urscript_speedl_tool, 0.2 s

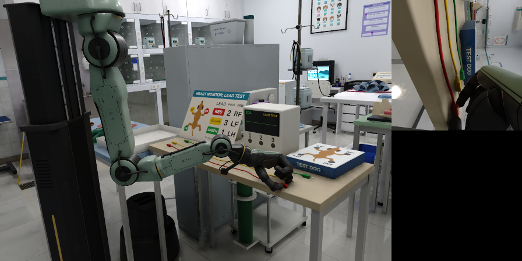R 284 428 890, 54 64 -55, 79 -14 60, 9, tips 22 36 129, 24 76 131, 8 52 90, -13 49 80. Base. Camera 436, -1 24 97, 100 6 0

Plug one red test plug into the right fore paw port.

speedl(in_tool([0.028, 0.002, -0.023, 0.00, 0.00, 0.00]), a=5)
rq_move(243)
set_thumb([-0.001, 0.018, 0.000])
set_index([0.000, -0.018, 0.000])
set_middle([0.000, 0.000, 0.000])
set_ring([0.000, 0.000, 0.000])
set_base([0.000, 0.000, 0.00])
